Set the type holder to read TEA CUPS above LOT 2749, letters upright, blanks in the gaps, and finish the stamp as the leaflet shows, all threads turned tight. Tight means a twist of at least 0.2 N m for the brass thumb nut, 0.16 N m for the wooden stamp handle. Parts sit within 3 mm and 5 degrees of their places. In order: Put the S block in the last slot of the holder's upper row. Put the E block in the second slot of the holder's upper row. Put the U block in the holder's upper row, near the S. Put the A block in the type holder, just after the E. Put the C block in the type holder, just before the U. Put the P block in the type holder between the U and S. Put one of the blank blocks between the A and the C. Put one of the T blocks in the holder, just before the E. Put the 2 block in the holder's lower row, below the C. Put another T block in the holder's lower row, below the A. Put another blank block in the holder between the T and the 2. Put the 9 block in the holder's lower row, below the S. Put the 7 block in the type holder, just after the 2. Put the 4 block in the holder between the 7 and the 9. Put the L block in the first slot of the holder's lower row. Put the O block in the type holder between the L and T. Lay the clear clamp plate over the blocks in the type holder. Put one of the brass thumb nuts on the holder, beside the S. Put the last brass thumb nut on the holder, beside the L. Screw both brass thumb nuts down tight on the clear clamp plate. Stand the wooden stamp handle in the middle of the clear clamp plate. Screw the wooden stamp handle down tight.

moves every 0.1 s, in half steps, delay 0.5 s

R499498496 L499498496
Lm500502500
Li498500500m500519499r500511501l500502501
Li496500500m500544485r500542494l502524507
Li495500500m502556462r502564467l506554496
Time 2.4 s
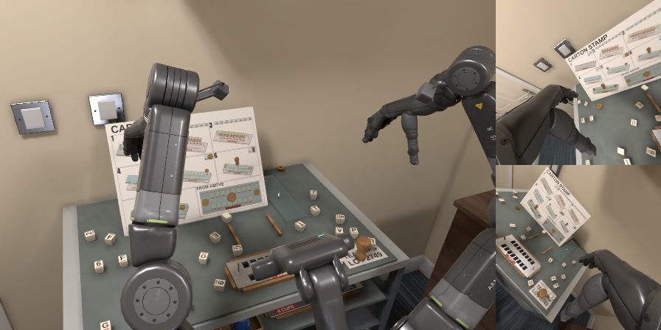C532 R578600430500600500440500580096t515488623i521606624m504606625r487607622l472604602e634613390 L458604413500600500560500420096t515512623i521394624m504394625r487393622l472396602e469614342

Li496500500m502543456r503553448l507562468
Lm502520467r502526452l504540454
Ll502514464
Lm500502493
Lm500500495r500500498l501500497
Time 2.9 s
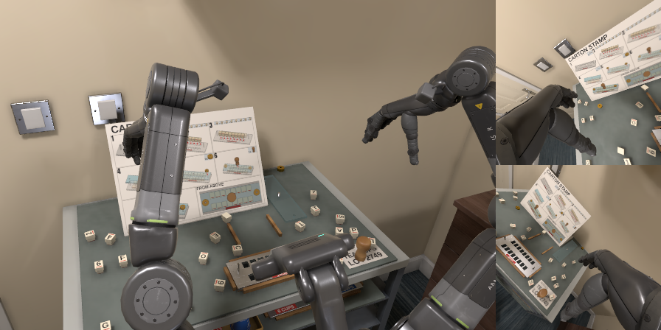C532 R578600430500600500440500580096t515488623i521606624m504606625r487607622l472604602e634613390 L458604412500600500560500420081t515512623i518394624m504437611r488435615l474421609e469614342

Rm500498500 Lr500499499l501500498
Ri498500500m500481499r500489501l500498501 Ll501500498
Ri496500500m500456485r500458494l502476507
Ri495500500m502444462r502436467l506446496 Ll500500498
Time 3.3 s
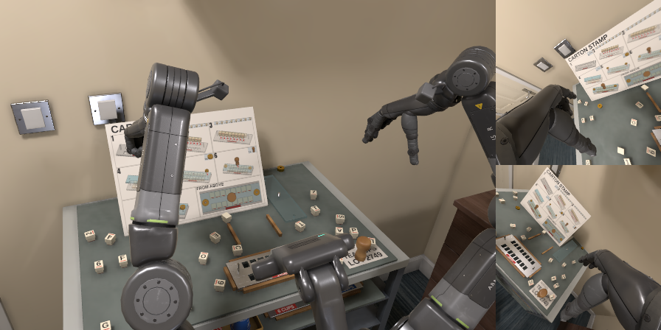C532 R578600430500600500440500580096t515488623i521606624m504606625r487607622l472604602e634613390 L458604412500600500560500420071t515512623i515395624m506457578r490461567l478462564e469614342

Ri496500500m502457456r503447447l507438468
Rm502480467r502475452l504460454
Rl502486464 Ll500499499
Rm500498493r500500493
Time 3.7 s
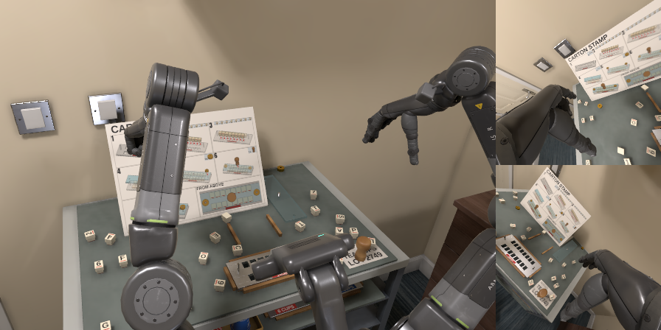C532 R578600430500600500440500580093t515488623i519606624m504586623r487592623l472599605e634613390 L458604412500600500560500420071t515512623i515395624m506457574r490460566l479462562e469614342

Rm500500495r500500498l501500497
R501492496l501500498 L502492494
R505478491502500501500r500500499l501500498e505482491 L505478491502500501500e505488504
R506464487e513462483 L507460490e506474502
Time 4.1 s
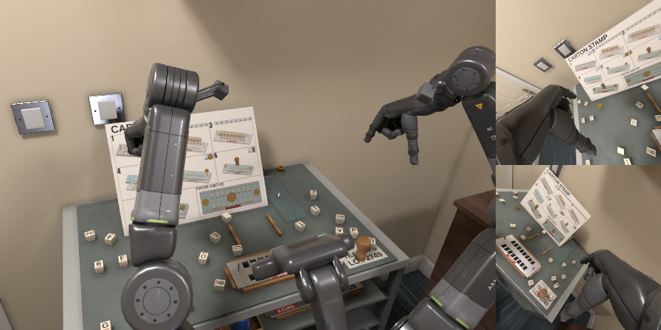C532 R578600430500600500440500580072t515488623i515605624m506544579r490540569l478538566e634613390 L458604412500600500560500420071t515512623i515395624m506457574r490460566l479462560e469614342

R506450487l500500498e518444480 L506446487504500501500e513458500
R505446491502500501500e511440484 L503442490e533450501
R501442496e504438485 L499444498e556440500
R498450499l500501499e506442487 L500452500e549444497
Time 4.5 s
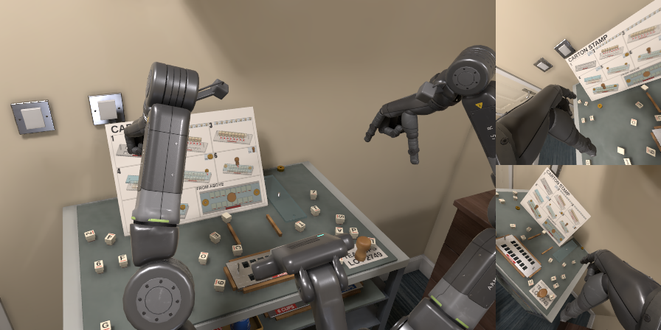C532 R578598429500600500440500580072t515488623i515605624m506544574r490540567l479538562e634612389 L458603412500600500560500420071t515512623i515395624m506457574r490460566l478461560e470613342

R496456499e510446488 L499458498e533450495
R496458499e511448489 L497458497e539448494
R499458498e511450491 L499458498e546446492
R499454498e509446490 L500454500e540444490
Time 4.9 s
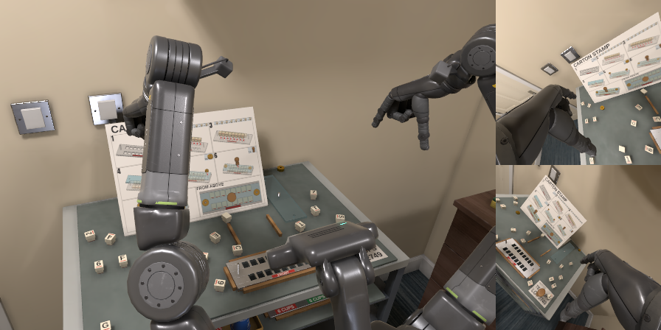C532 R580586427499600501440499580072t515488623i515605624m506544574r490540566l479538561e636599384 L459590410500600501560501420071t515512623i515395624m506457574r490460566l478461560e478602341

R499454498e507444489 L501448496501500502500e522448487
R496456499e507446489 L506436485501500502500e515446483
R496456501e505446491 L516420473503500503500e519440476
R496456501500500500500e502446492 L522408464505500503500e524434471
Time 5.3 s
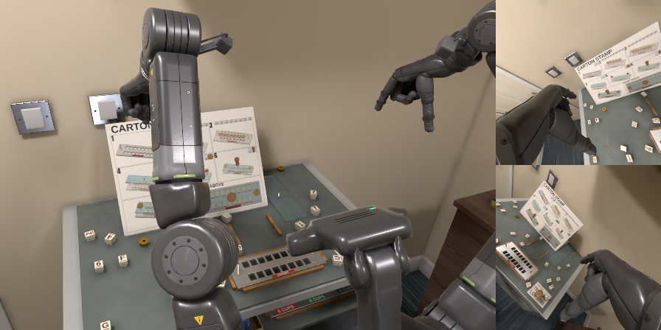C532 R579577428500600501440499580072t515488623i515605624m506544574r490540566l478539560e638588382 L459581410500600501560501420071t515512623i515395624m506457574r490460566l478461560e486590339

R496460501e504448493 L523414467505500503500e522438473
R495470503500500500500e510452494 L517434474503500503500e511448482
R495484505498500499500e507472498 L508464486e504470491
R495496505 Le501488496
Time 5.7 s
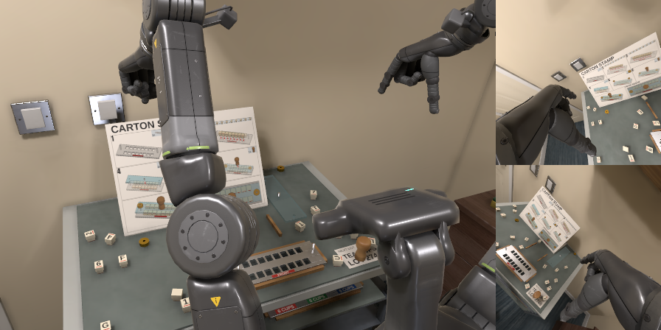C532 R579568428500600501440499580072t515488623i515605624m506544574r490540566l478539560e640575380 L461568408497600504560505420071t515512623i515395624m506457574r490460566l478461560e491578335

hold
hold
hold
hold
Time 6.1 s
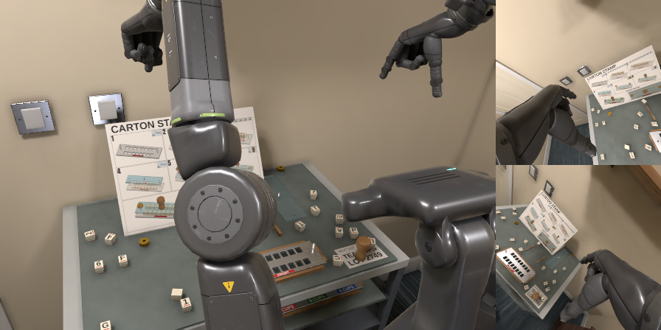C532 R578562429500600500440500580072t515488623i515605624m506544574r490540566l478539560e641566378 L465554403495600507560508420071t515512623i515395624m506457574r490460566l478461560e494567331

B501500497
B505500485
B510499468
B515499452
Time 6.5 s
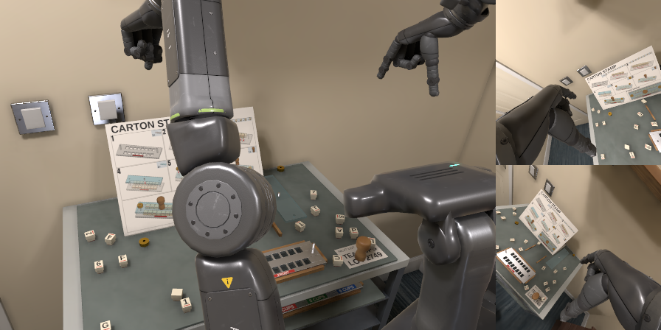C532 R578563430500600500440500580072t515488623i515605624m506544574r490540566l478539560e641566379 L465554403495600507560508420071t515512623i515395624m506457574r490460566l478461560e493567331

B518499443
B520498440
B518498445
B514499455
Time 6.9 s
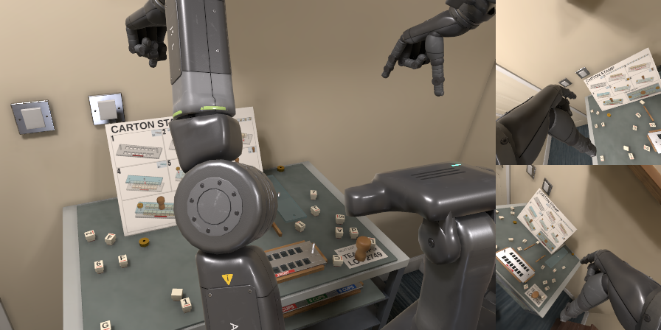C532 R583562430500600500444500583072t515488623i515605624m506544574r490540566l478539560e643566377 L468554408496600507556508417071t515512623i515395624m506457574r490460566l478461560e494567336

B508500473
hold
hold
hold
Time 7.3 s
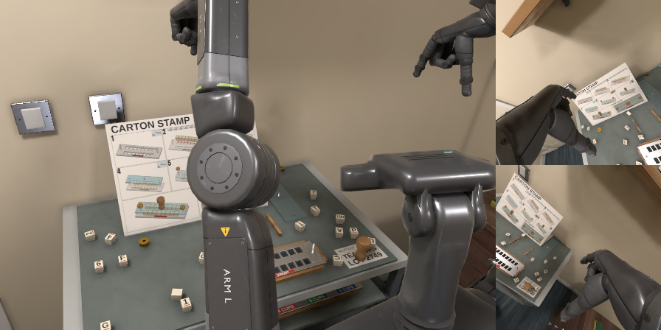C532 R600562433500600500459500591072t515488623i515605624m506544574r490540566l478539560e650566369 L484554431497600507541508409071t515512623i515395624m506457574r490460566l478461560e496567354

hold
hold
hold
hold
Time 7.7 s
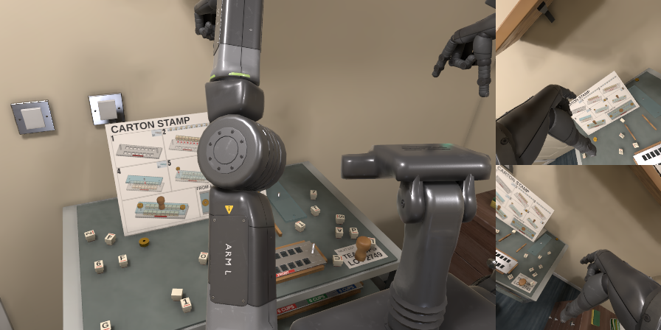C532 R605562432500600500463500593072t515488623i515605624m506544574r490540566l478539560e652566366 L489554436497600508537508407071t515512623i515395624m506457574r490460566l478461560e497567359

hold
hold
hold
R496498498500500504500
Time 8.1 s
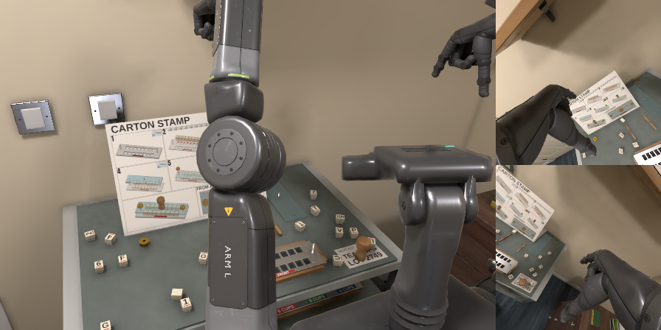C532 R605562432500600500463500593072t515488623i515605624m506544574r490540566l478539560e652566366 L489554436497600508537508407071t515512623i515395624m506457574r490460566l478461560e497567359

R494500496500500512500
R492500496498500520500e516510494
R488498494498500526500e518512490
R484498492496502534500e524516488
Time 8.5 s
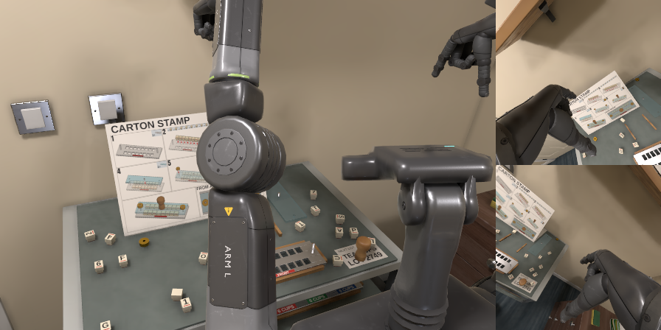C532 R604562432500600500463500593072t515488623i515605624m506544574r490540566l478539560e652566366 L488554436497600508537508407071t515512623i515395624m506457574r490460566l478461560e497567359

R482496490494502540500e530522490
R480492488490502548500e534528490
R476486486488502556500e538532488
R476480484484502564500e540538488
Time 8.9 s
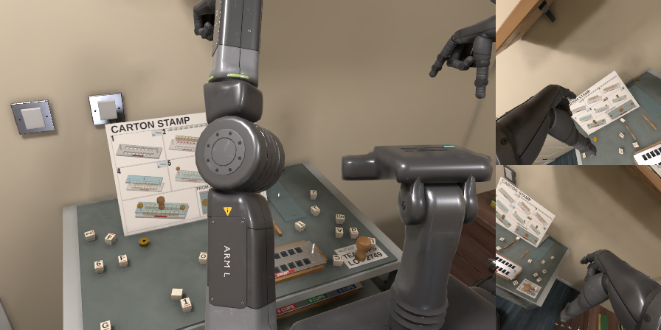C532 R603563432489599499463497593072t515488623i515605624m506544574r490540566l478539560e654567366 L489554436497600508537508407071t515512623i515395624m506457574r490460566l478461560e497567359

R478470482478500572500e544544490
R482462480471500578500e544550494
R490452480463500584500e544556496
R500446484455496590500e542560498
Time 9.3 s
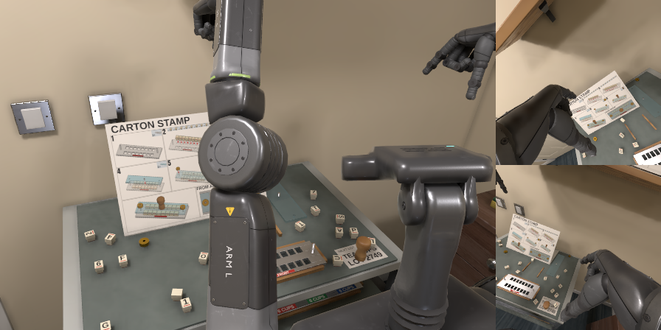C532 R597561430453588493467490594072t515488623i515605624m506544574r490540566l478539560e661573363 L489554436497600508537508407071t515512623i515395624m506457574r490460566l478461560e498567359

R512440490447494596500e542566502
R526440500437490598500e538570508
R540444512429486598500e534574514
R550458530421480599500e528574520 L498500498
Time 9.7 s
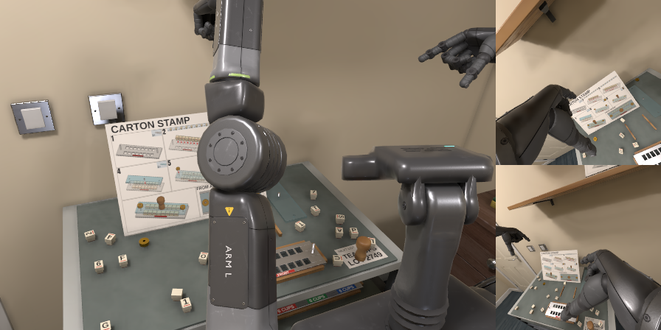C532 R592552426414546479473493596072t515488623i515605624m506544574r490540566l478539560e670583361 L489554436497600508537508407071t515512623i515395624m506457574r490460566l478461560e497567359

R554476548411474599500e524578526
R550502568399466597500e516578534 Le506498500
R537532584391460593500e510574538
R515564592385456587500
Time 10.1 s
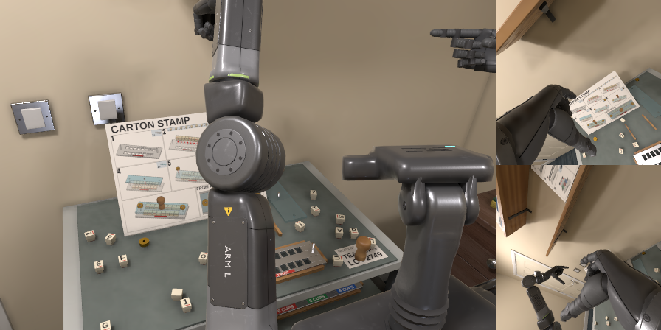C532 R597537426411467470464515592072t515488623i515605624m506544574r490540566l478539560e678597362 L489554436497600508537508407071t515512623i515395624m506457574r490460566l478461560e497567359

R485592590381452581500
R453618582377450575500
R428632562376452565500
R414638539378456557500
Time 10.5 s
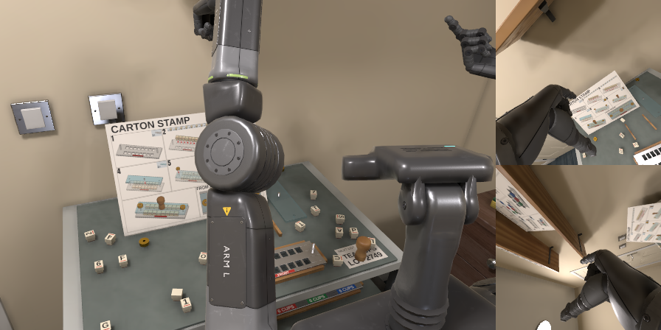C532 R610535441463407507426533558072t515488623i515605624m506544574r490540566l478539560e682613369 L489554436497600508537508407071t515512623i515395624m506457574r490460566l478461560e497567359

R412636513384462547500e482524542
R414630489390470541500e480518538 Le504498500
R422616471398478533500e480512536
R428612458402486527500e478512538
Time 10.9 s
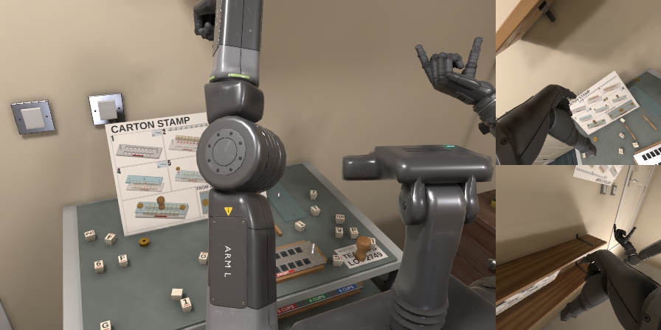C532 R605556460495429570401515508072t515488623i515605624m506544574r490540566l478539560e681624377 L489554436497600508537508407071t515512623i515395624m506457574r490460566l478461560e497567359

R436602448408492521500e476508536
R446590442414498517500e476506534
R454582436418504513500e476502532 Le506498500
R462574432424508507500e476500530
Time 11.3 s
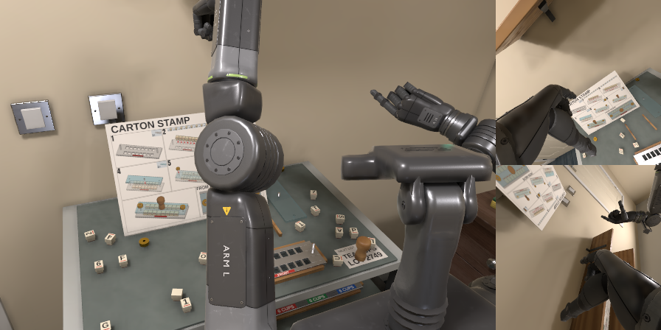C532 R587587463485501599404476485072t515488623i515605624m506544574r490540566l478539560e677630388 L488554436497600508537508407071t515512623i515395624m506457574r490460566l478461560e496567359

R472566432432510502500e478498528 Le506498498
R480558436440514498500e478498526
R488552438444516494500e478498526
R492544442450518492500e478496524 Le504498500
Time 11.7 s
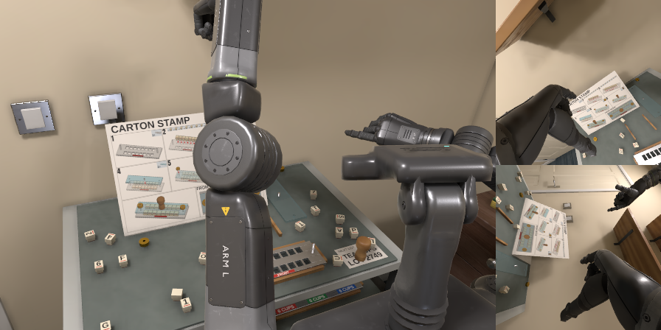C532 R573614450476564573410457508072t515488623i515605624m506544574r490540566l478539560e670632397 L488554436497600508537508407071t515512623i515395624m506457574r490460566l478461560e496567359

R496538446458518492500e480494520
R500532450464518490500e482494518
R504528458470518490500e484494516
R504522464476516490500e486494514
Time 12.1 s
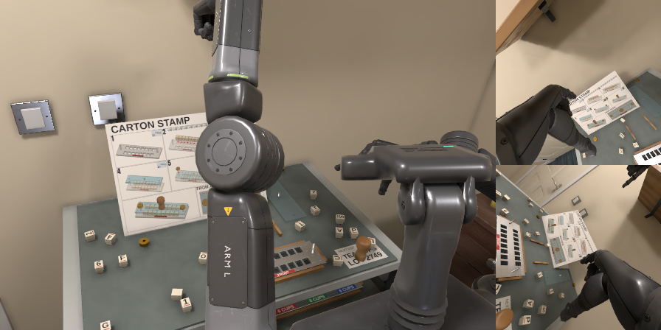C532 R569629435482590539412467535072t515488623i515605624m506544574r490540566l478539560e666632403 L489554436497600508537508407071t515512623i515395624m506457574r490460566l478461560e496567359

R504518468480514490500e486494512
R504512474484512490500
R504510480488510492500
R504506486492508494500
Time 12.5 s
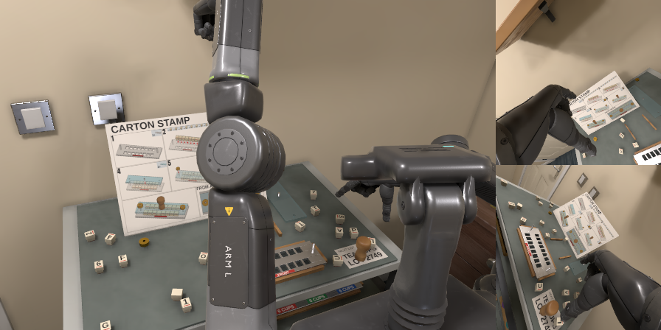C532 R569637424491599514417485554072t515488623i515605624m506544574r490540566l478539560e662631407 L488554436497600508537508407071t515512623i515395624m506457574r490460566l478461560e497567359

R502502490
hold
hold
hold
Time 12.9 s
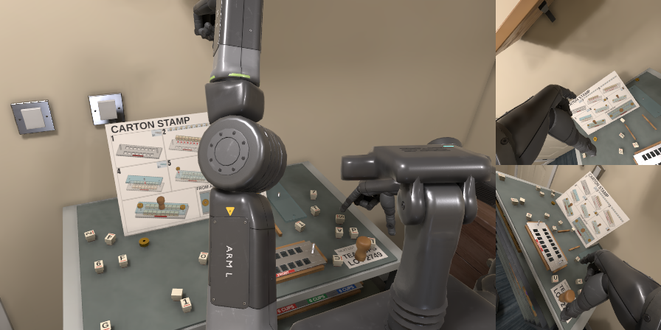C532 R570641418498600502422498562072t515488623i515605624m506544574r490540566l478539560e659629409 L488554436497600508537508407071t515512623i515395624m506457574r490460566l478461560e498567359

hold
hold
R498496496
R498496494
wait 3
E512512
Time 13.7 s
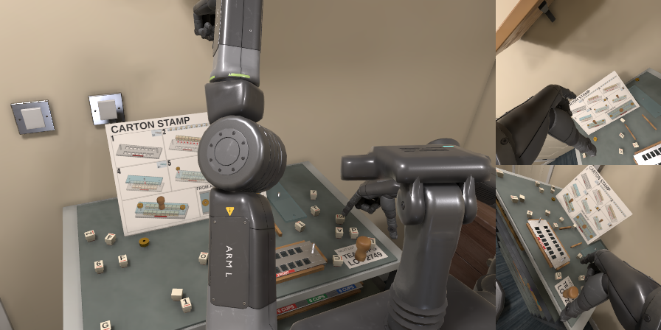C532 R571641417500600500423500564072t515488623i515605624m506544574r490540566l478539560e659629410 L489554436497600508537508407071t515512623i515395624m506457574r490460566l478461560e498567359

E536539
E566571
E587593
E590595
E571575
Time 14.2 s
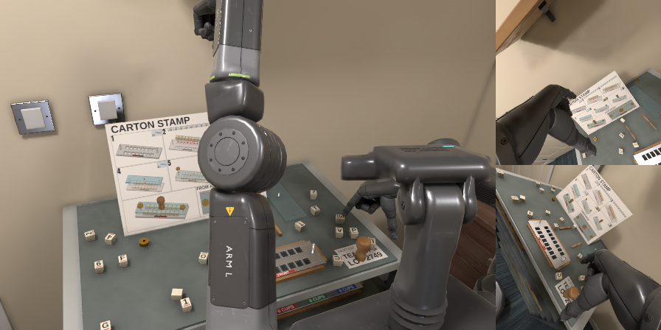C532 R571641417500600500423500564072t515488623i515605624m506544574r490540566l478539560e659629410 L489554436497600508537508407071t515512623i515395624m506457574r490460566l478461560e498567359

hold
hold
hold
hold
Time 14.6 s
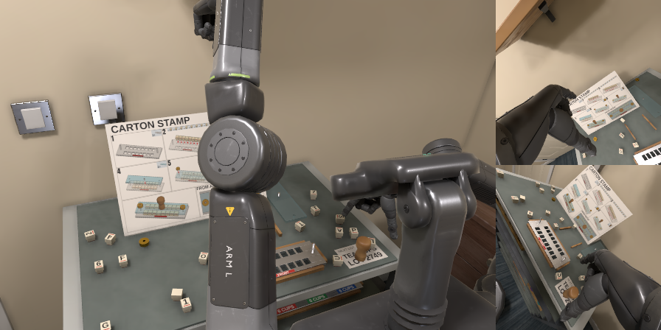C532 R571641417500600500423500564072t515488623i515605624m506544574r490540566l478539560e659629410 L489554436497600508537508407071t515512623i515395624m506457574r490460566l478461560e498567359

hold
hold
hold
R499502506500498500500t500505501i500490501
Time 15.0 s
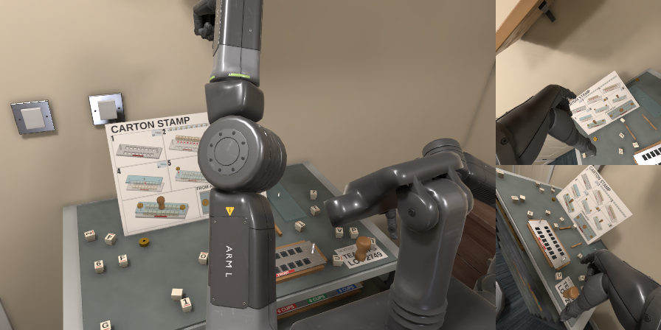C532 R571641417500600500423500564072t515488623i515605624m506544574r490540566l478539560e659629410 L489554436497600508537508407071t515512623i515395624m506457574r490460566l478461560e498567359

R499508520500494500500t500510501i500485501
R499516542500486500500t500511501i500484501
R499524562501478503500t500513500i500487500
R498534581501472503500t500512500i500486500
R500540596501468503500t500513500i500487500
R499544602503466504500t500513500i500488500
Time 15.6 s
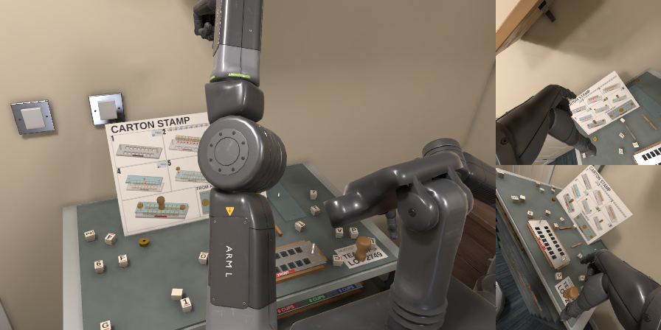C532 R571642418500600500422500563066t515490624i515600625m506544574r490540566l478539560e659630409 L488554436497600508537508407071t515512623i515395624m506457574r490460566l478461560e498567359

R499544602503466504500t500512500i500495500
R500544600503466504500t500510500i500496500
R498544595504468502500t500501500i499500500e462520528
R500542578504474502500t501507499i501488498m500500499r500501499l500500499
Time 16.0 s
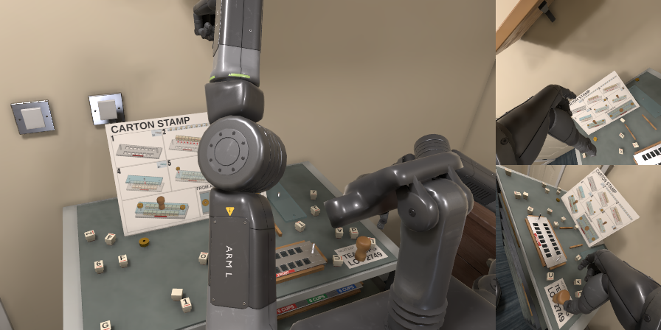C532 R571648433499600500413499549042t515506624i515581625m506544574r490540566l478539560e660636408 L489554436497600508537508407071t515512623i515395624m506457574r490460566l478461560e498567359

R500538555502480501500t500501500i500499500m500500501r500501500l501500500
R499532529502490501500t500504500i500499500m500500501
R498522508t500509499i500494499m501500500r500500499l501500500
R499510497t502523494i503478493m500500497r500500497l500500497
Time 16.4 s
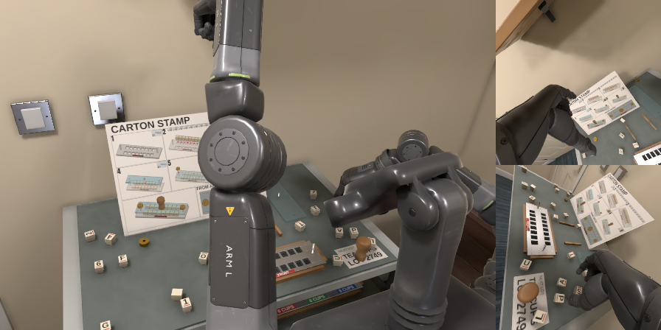C532 R571658455496600500403497525024t515519624i516573625m506543574r490540566l478539560e654642413 L488554436497600508537508407071t515512623i515395624m506457574r490460566l478461560e498567359

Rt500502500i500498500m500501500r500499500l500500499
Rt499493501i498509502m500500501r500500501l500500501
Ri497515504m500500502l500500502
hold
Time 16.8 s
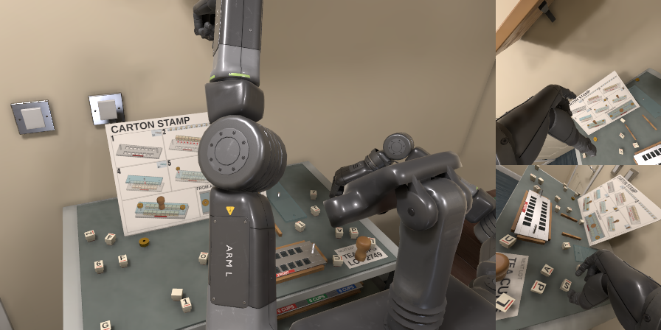C532 R571666466496600500401496514020t515522624i516570625m506543574r490541566l479539560e650644415 L488554436497600508537508407071t515512623i515395624m506457574r490460566l478461560e498566359

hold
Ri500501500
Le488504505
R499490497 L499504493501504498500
